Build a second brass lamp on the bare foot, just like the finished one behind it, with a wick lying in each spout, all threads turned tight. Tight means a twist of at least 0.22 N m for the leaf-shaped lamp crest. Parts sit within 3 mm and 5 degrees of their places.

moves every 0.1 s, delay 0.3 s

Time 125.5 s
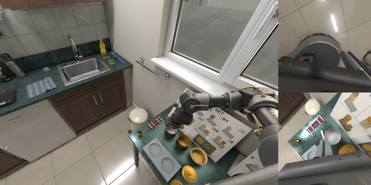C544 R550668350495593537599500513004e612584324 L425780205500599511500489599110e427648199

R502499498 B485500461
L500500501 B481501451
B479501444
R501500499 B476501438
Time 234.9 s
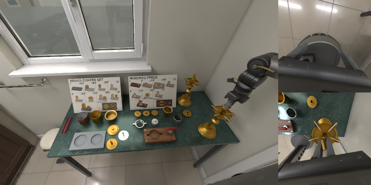C544 R632636357500600500597500525013e642551300 L426780205500599511500489599110e427647198

R501500500500554500500
R501500500500554500500
R501500500500554500500e499495500
R501500500500554500500
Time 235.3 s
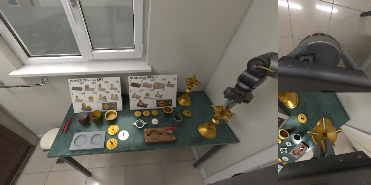C544 R631635357500600500583500444013e642551300 L426780205500599511500489599110e427647198

R501499500500554500500
R501500499500554500500
R501500499500549500500
R500500499500539500500e499498501
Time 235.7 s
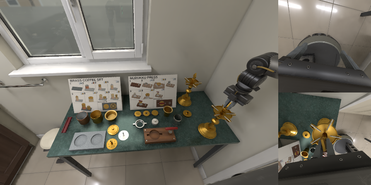C544 R632635357500600500530500405013e642550300 L426780205500599511500489599110e427647198

R500500499500526500500
hold
hold
R500500499499500500500
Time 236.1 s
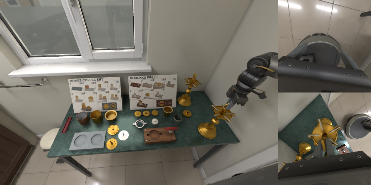C544 R632635357500600500464500407013e642551300 L426780205500599511500489599110e427647198

hold
hold
R500500499500492500531
R500500499500483500500
